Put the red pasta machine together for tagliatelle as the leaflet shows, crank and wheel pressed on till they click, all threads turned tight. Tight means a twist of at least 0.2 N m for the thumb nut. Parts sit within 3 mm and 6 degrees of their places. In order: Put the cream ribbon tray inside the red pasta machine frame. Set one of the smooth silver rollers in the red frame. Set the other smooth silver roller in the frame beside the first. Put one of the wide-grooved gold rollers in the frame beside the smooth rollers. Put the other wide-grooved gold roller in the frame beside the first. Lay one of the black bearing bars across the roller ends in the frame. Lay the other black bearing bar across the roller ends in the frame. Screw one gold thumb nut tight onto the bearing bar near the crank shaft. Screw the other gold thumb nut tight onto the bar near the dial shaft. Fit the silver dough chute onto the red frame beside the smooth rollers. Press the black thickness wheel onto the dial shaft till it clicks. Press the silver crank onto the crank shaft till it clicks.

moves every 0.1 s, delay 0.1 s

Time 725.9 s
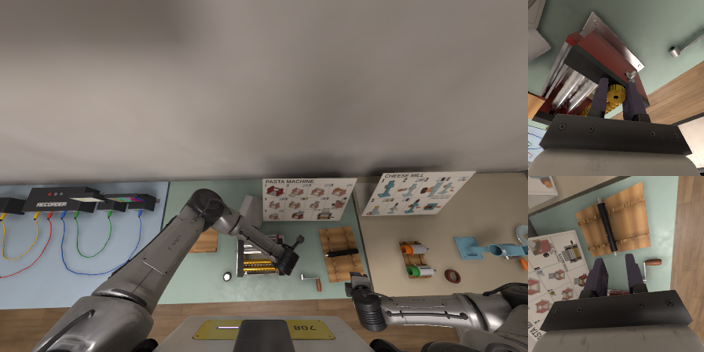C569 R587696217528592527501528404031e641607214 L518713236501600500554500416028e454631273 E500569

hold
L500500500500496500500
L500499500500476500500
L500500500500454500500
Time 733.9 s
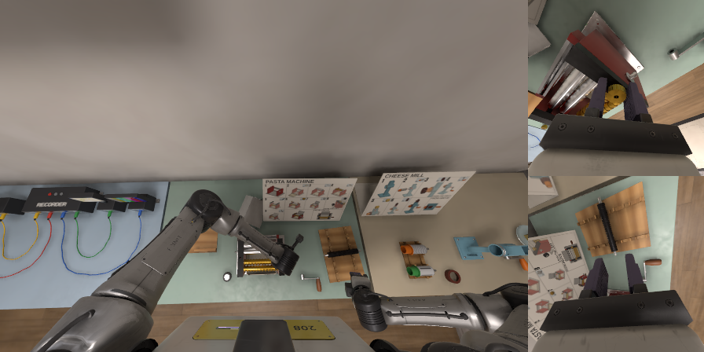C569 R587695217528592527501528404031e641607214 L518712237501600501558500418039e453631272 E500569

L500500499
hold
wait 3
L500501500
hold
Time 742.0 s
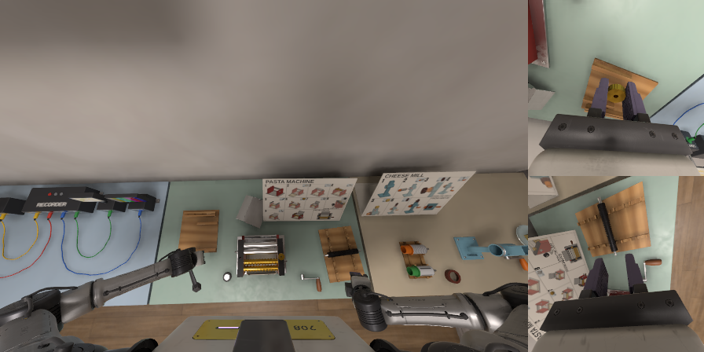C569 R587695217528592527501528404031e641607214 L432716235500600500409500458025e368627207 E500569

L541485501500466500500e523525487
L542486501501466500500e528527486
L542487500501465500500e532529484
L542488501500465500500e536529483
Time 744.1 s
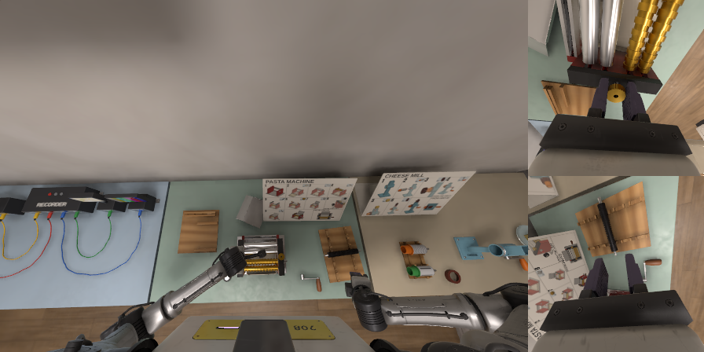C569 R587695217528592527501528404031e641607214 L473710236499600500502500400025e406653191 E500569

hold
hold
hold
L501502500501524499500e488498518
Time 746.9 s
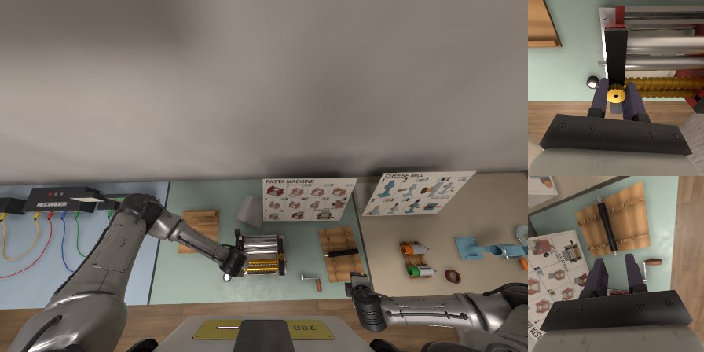C569 R587696217528592527501528404031e641607214 L473712236500600500592500462025e409628269 E500569

L500502500500558500500e502500501
L500502500500558500500e501500500
L500502500500554500510e502500501
L500502500500533500508
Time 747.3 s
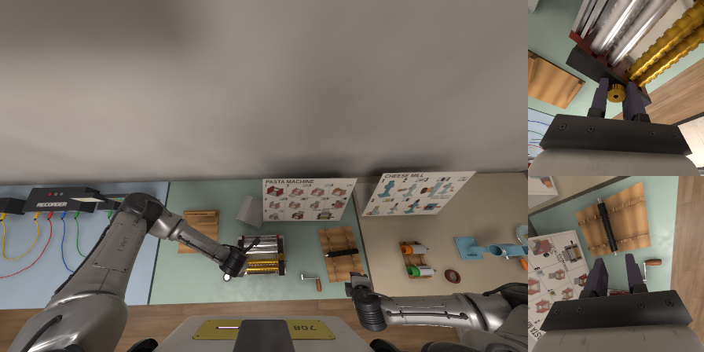C569 R587696217528592527501528404031e641607214 L473712236500600500532500405025e409628270 E500569

L500502500500512500500
L500501500
L500500500500496500500
L500500500500476500500
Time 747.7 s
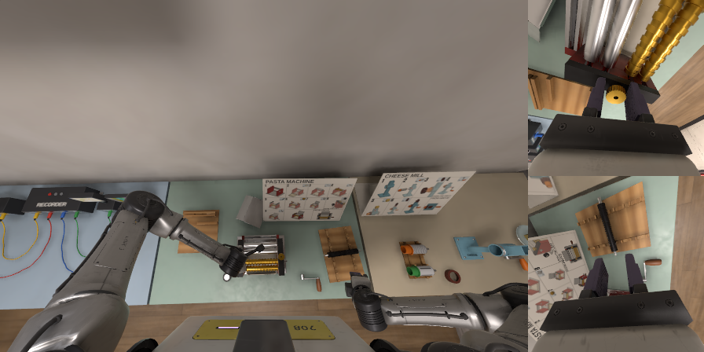C569 R587695217528592527501528404031e641607214 L473712236500600500529500404033e410627270 E500569

L500500500500455500500e477517469
L499500499500445500500
L499500499500442500500
L500500500501443500500
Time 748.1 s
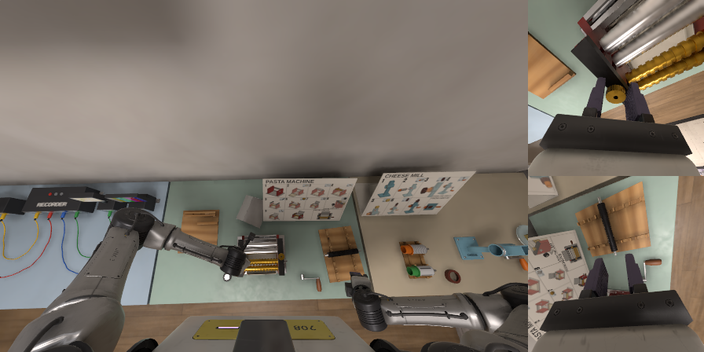C569 R587696217528592527501528404031e641607214 L473712236500600500585500448033e400635256 E500569

L500500500501443500500
L501500500500443500500
L500500500500443500500
L500500500500443500500
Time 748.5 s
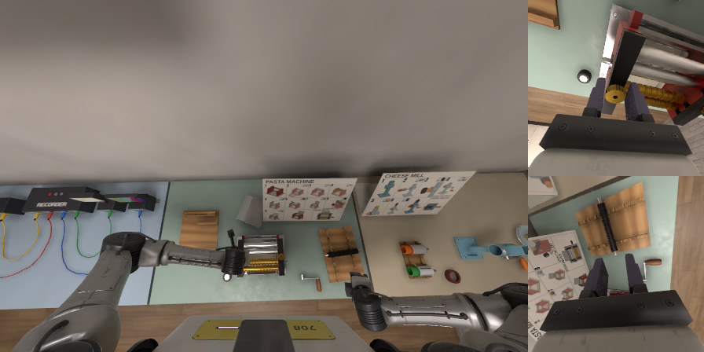C569 R587696217528592527501528404031e641607214 L473712236500600500595500531033e395641240 E500569

L500501500501443500500
L500501500501443500500
L500500499500444500500
L500500500500444500500
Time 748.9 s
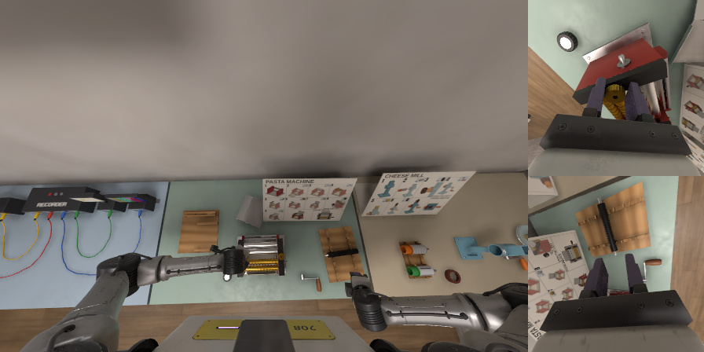C569 R587696217528592527501528404031e641607214 L473712236500600500537501593033e394646224 E500569

L501500500500443500500
L500500500500443500500
L500500500501443500500
L501500500501443500500e512507464
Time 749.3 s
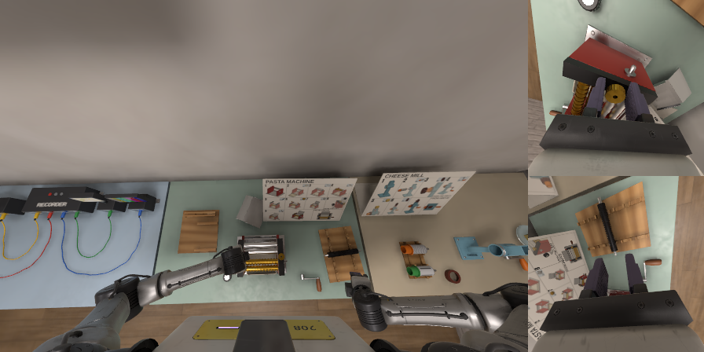C569 R587696217528592527501528404031e641607214 L473712236500600500453500588033e398650208 E500569

L501500499500443500500
L500500500500443500500
L500500499500443500500
L500500500500443500500
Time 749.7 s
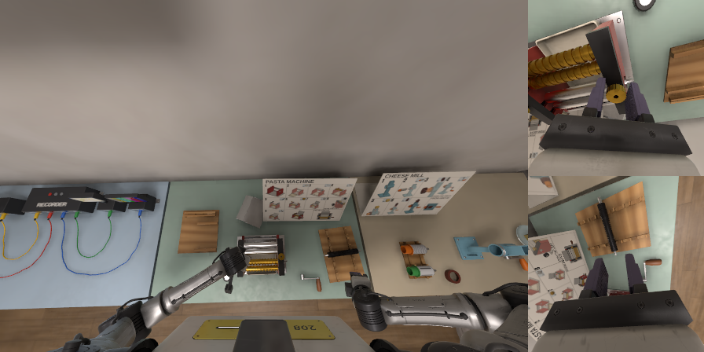C569 R587696217528592527501528404031e641607214 L473712236501600500402501521033e406653191 E500569

L501500501500443500485
L501500500500444501500e534500464
L500500499500447501500
L500500500501467500500
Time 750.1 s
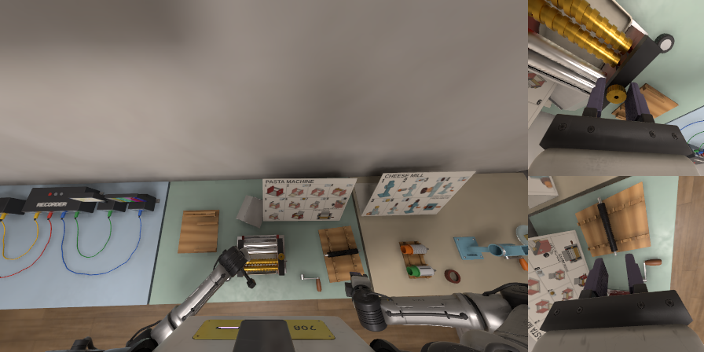C569 R587696217528592527501528404031e641607214 L473712236500600499420500440033e420653174 E500569

L500500500501493500500
L500500501501523500500
L500500501500546500500
L500500501500556500492e462502540
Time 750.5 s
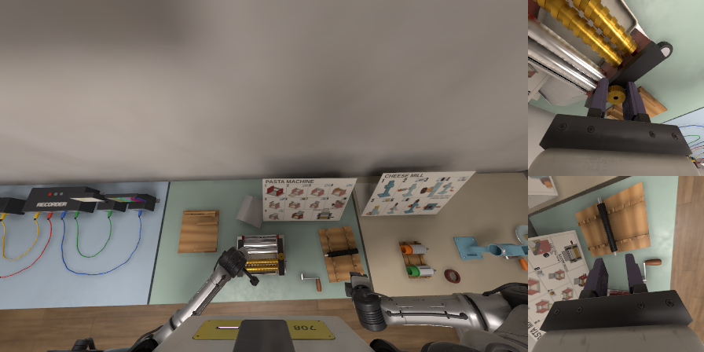C569 R587696217528592527501528404031e641607214 L473712235500600500407500462026e416653179 E500569

L500500502500558500500
L500500502500559500500
L501500502501558500500
L501500502501558500500
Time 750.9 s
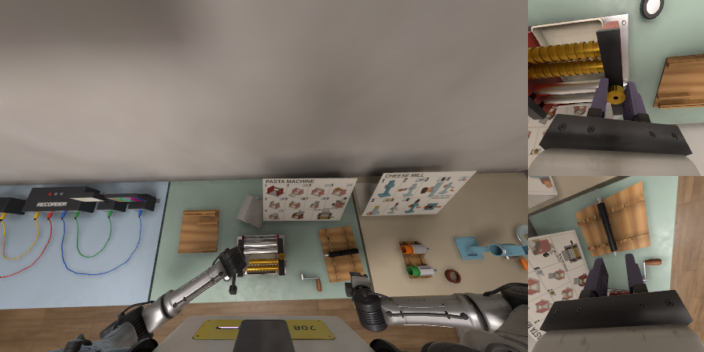C569 R587695217528592527501528404031e642607214 L473712235500600500411500546025e402652196 E500569

L501500501500558500500
L501500501500558500500
L501500501500558500500
L502500501500559500500e491490542
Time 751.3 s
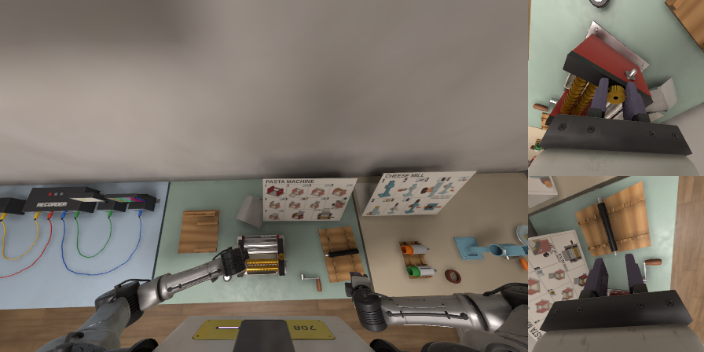C569 R587695217528592527501528404031e642607214 L473712236500600500478500598025e396649213 E500569

L502500501500559500500
L502500501500558500500
L502500500500558500500
L502500500500558500500
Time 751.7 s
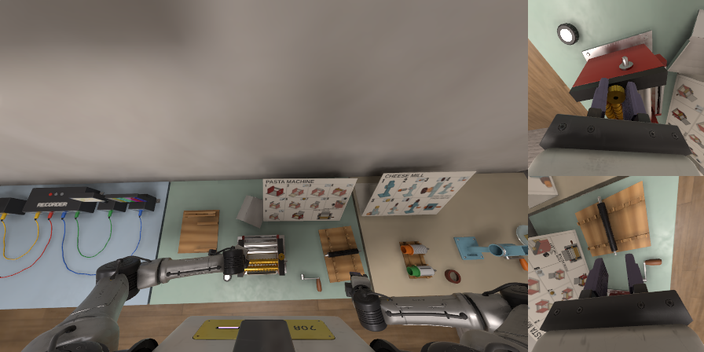C569 R587696217528592527501528404031e641607214 L473713236499600500561500579025e394645230 E500569

L502500500500558500500
L502500500500558500500
L501500499500559500500
L501500499500559500500
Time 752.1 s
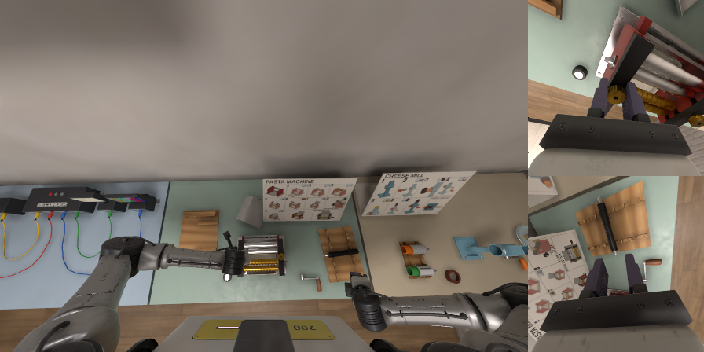C569 R587696217528592527501528404031e641607214 L473713236500600501600500493025e396640245 E500569

L501500499500558500500
L501500499500557500500
L500500499500557500500
L500500499500557500500
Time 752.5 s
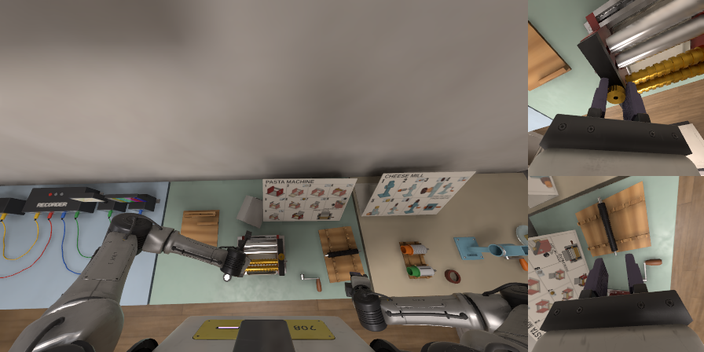C569 R587696217528592527501528404031e641607214 L473713236500600500567500426025e403633260 E500569

L500500500500553501500
L500500500500533501500
L499500500500511500500
hold
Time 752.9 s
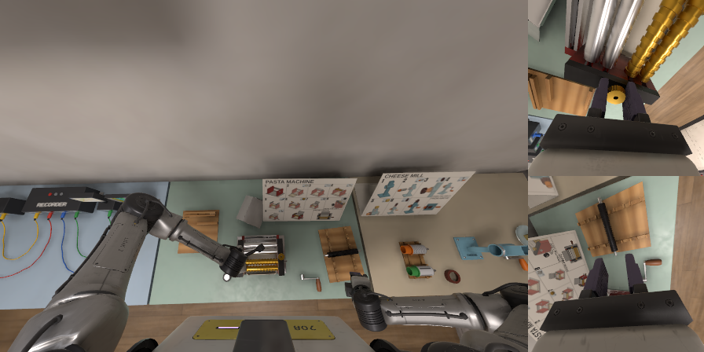C569 R587696217528592527501528404031e641607214 L473713236500600500522500403025e409628270 E500569

hold
L499500500500500500510
L499500500500500500508
hold
hold
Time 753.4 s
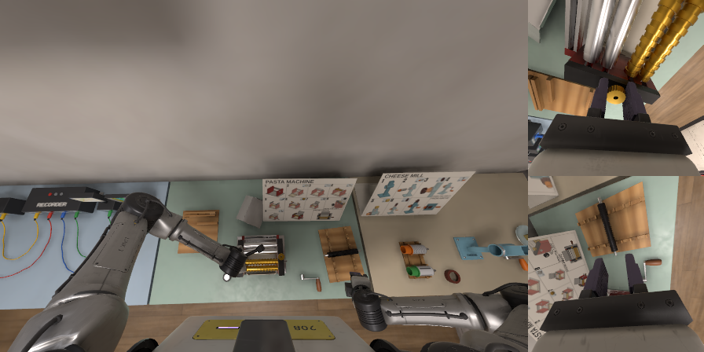C569 R587696217528592527501528404031e641607214 L473713236500600500522500402035e409628270 E500569

hold
hold
L501500500500487500500
L501500500500464500500
L500500500500448500500
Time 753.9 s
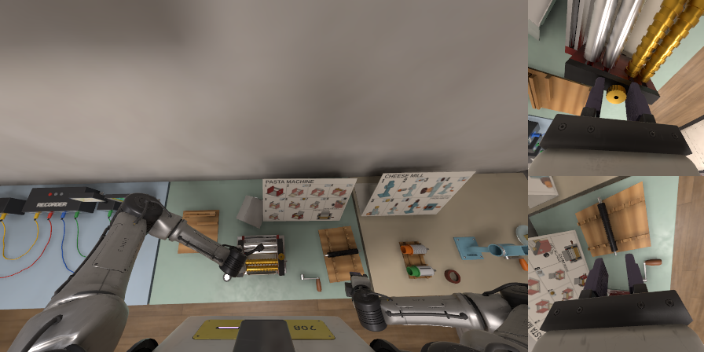C569 R587696217528592527501528404031e641607214 L473713236500600500537500407033e406630265 E500569

L499500500500443500500
L500500500500442500500
L500500500500443500500
L499500500500443500500
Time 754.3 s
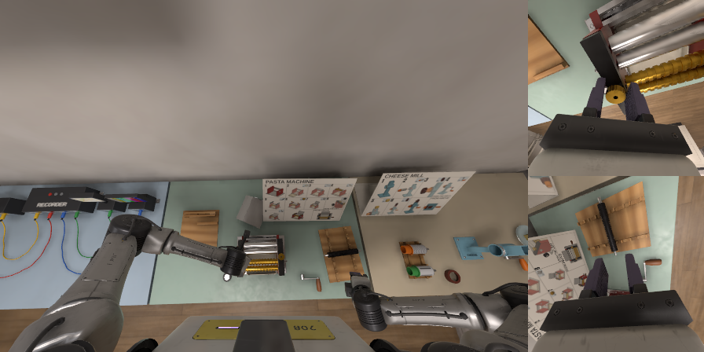C569 R587696217528592527501528404031e641607214 L473713236500600500595500467033e398638250 E500569

L500500500501443500500
L500500500500443500500
L500500500500443500500
L500501500500443500500
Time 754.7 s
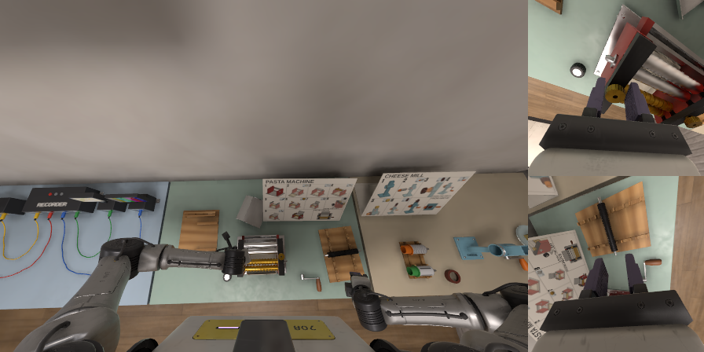C569 R587696217528592527501528404031e641607214 L473712236500600499586500551033e394643234 E500569

L500501499500444500500
L500500500500443500500
L500500500500443501500
L501500500500443501500
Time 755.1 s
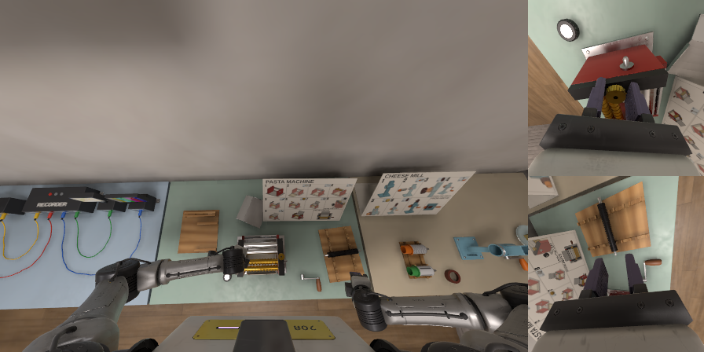C569 R587696217528592527501528404031e641607214 L473713236500600499516501599033e395648218 E500569

L501500500501443500500e508508466
L500500500501443500500
L500500500500443500500
L501500499500443500500
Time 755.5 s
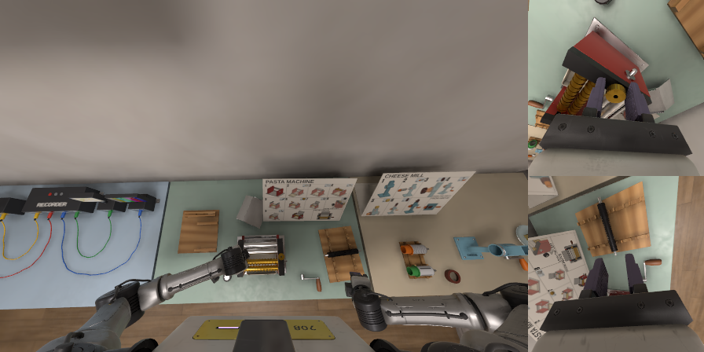C569 R587696217528592527501528404031e641607214 L473713236500600500435500576033e400651202 E500569

L500500500500444500500
L500500500500443500500
L500500500501443501500
L501500500501443501485e532501462
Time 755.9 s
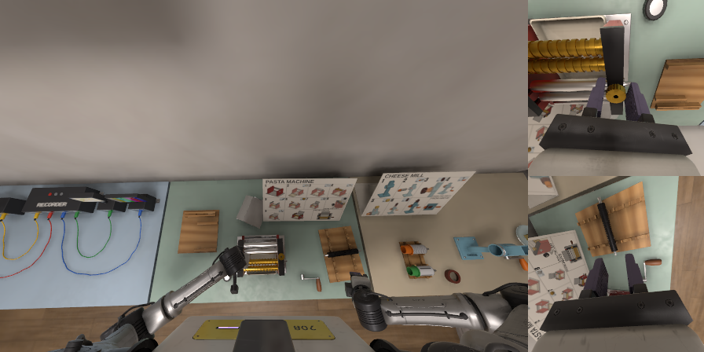C569 R587696217528592527501528404031e641607214 L473712236501600500400501499033e411653184 E500569

L501500500500444500500
L500500500500457500500
L500500499500479500500
L501500500501508500500
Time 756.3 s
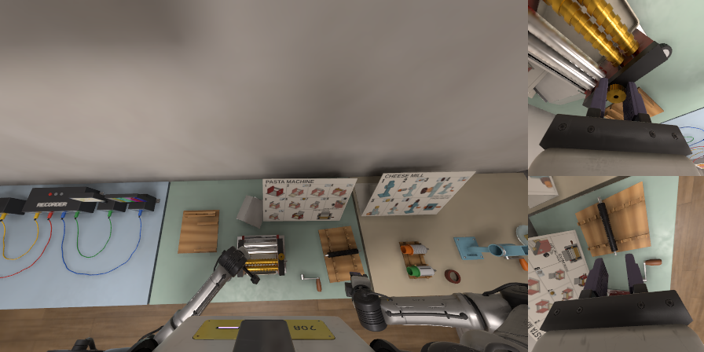C569 R587696217528592527501528404031e641607214 L473713236500600500425500434026e423653173 E500569

L501500500501536500500
L501500500500553500500e462502537
L501500500500558500490
L501500500500558500500
